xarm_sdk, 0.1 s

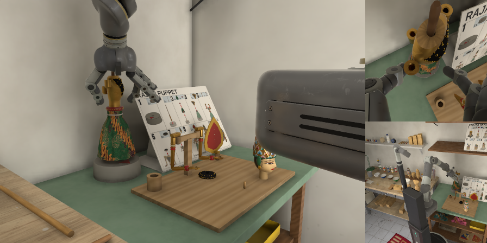R 762 100 260, 51 -15 -85, -24 -97 3, 67, tips 0 -47 176, 30 122 159, 0 44 178, -30 121 161. Base. Camera -54 386 347, 83 -53 -19, -54 -84 0
arm.set_servo_cartesian([762.2, 100.4, 260.4, 178.1, -32.0, -12.7])
arm.set_gripper_position(375)
arm.move_thumb(0.0, -46.5, 175.9)
arm.move_index(30.3, 122.4, 159.1)
arm.move_middle(0.0, 44.1, 177.9)
arm.move_ring(-30.3, 120.7, 160.5)
base.move(0.0, 0.0, 0.0)

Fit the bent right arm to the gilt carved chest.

arm.set_servo_cartesian([751.5, 102.7, 261.1, 180.0, -30.4, -16.1])
arm.set_gripper_position(247)
arm.move_thumb(0.0, -35.4, 175.9)
arm.move_index(30.3, 124.4, 157.1)
arm.move_middle(0.0, 32.0, 177.9)
arm.move_ring(-30.3, 124.3, 157.0)
